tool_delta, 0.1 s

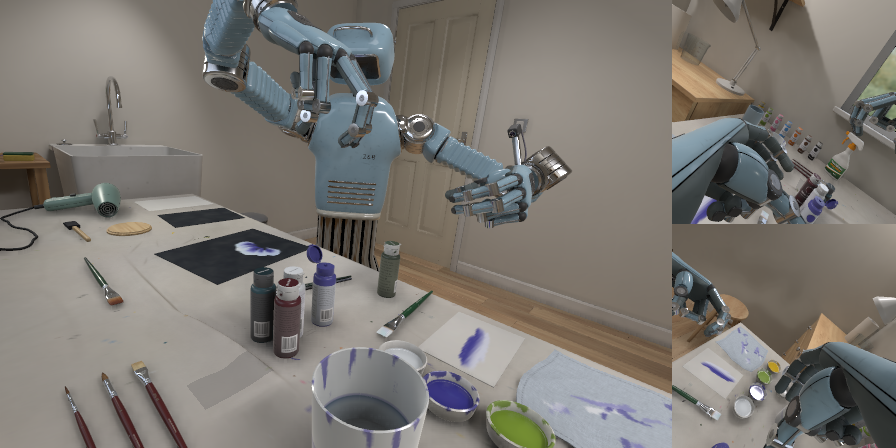R -15 4 484, -9 99 9, 75 12 -65, 72, tips 16 45 128, 26 133 127, 6 133 127, -9 63 72, -20 60 63. L 209 100 559, -92 34 19, 20 0 98, 62, tips 16 -50 128, 26 -128 127, 7 -128 127, -9 -63 72, -21 -60 63. Camera 293, 2 27 96, 100 -7 0

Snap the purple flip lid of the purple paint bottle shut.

R499502506500500500501t500500500i500500500m500500500r500500500l501500500 L494500502500500500501t500500500i500500500m500500500r500500500l501500500
